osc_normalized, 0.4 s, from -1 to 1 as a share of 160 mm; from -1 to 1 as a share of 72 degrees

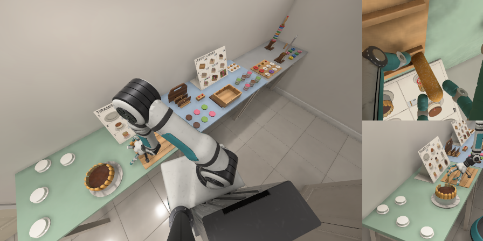R 406 377 61, 49 54 -68, 45 52 73, 65, tips 0 -41 147, 113 -36 129, 24 33 147, -24 33 147, -112 -37 129. Base. Camera 8 168 888, 51 -17 -84, -31 -95 0

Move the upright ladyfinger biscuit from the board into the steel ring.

[0.039, 0.045, 0.094, -0.218, 0.194, -0.006, 0.17, 0.000, 0.000, 0.000, 0.000, 0.000, 0.000, 0.000, 0.000, 0.000, 0.000, 0.000, 0.000, 0.000, 0.000, 0.000, 0.000, 0.000, 0.000]
